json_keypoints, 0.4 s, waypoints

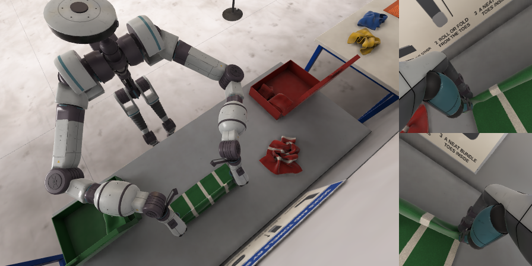R 843 -197 924, -7 0 -100, 100 -1 -7, 0, tips 21 44 154, 30 62 155, 7 63 154. L 844 173 924, -6 1 -100, -100 -1 6, 0, tips 21 -41 154, 30 -61 154, 7 -61 155. Base. Camera 942 -53 1988, -38 20 -90, 58 81 -7
{"right": {"points": [851.7, -196.1, 1043.9, 833.3, -196.5, 924.8, 853.3, -196.6, 923.4], "thumb": [20.5, 43.8, 153.8], "index": [30.4, 62.2, 154.8], "middle": [6.9, 62.8, 153.9]}, "left": {"points": [851.6, 171.5, 1044.2, 833.9, 172.7, 925.1, 853.9, 172.9, 923.8], "thumb": [20.6, -40.7, 153.9], "index": [29.6, -60.9, 154.3], "middle": [7.0, -61.4, 154.6]}, "base": [0.0, 0.0, 0.000]}

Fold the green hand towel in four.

{"right": {"points": [834.5, -195.6, 1027.6, 812.5, -195.5, 909.2, 832.4, -195.6, 907.2], "thumb": [25.3, 78.5, 139.7], "index": [28.2, 39.5, 145.0], "middle": [7.0, 53.5, 149.0]}, "left": {"points": [835.8, 171.4, 1028.8, 813.8, 172.2, 910.4, 833.7, 172.3, 908.4], "thumb": [24.8, -75.6, 140.3], "index": [28.4, -39.5, 144.6], "middle": [6.9, -50.7, 148.8]}, "base": [0.1, 0.1, 0.000]}
